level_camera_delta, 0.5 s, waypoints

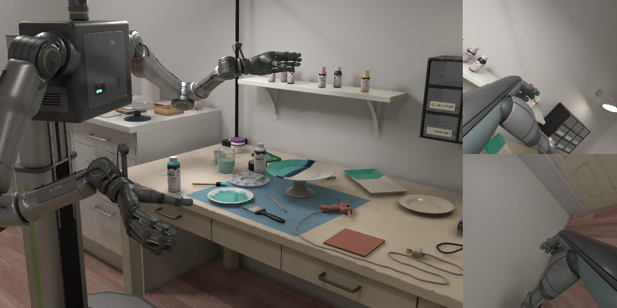R -115 432 1017, 97 20 -15, -19 18 -97, 114, tips 18 -13 147, 25 124 148, 5 125 149, -15 125 145, -33 123 122. L 231 178 1971, 87 5 -50, -50 20 -84, 114, tips 18 13 147, 25 -124 148, 5 -124 149, -15 -125 145, -33 -123 122. Camera 682, 0 27 96, 100 0 0

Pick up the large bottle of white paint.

R500446500500500500500 L500447500500500500500
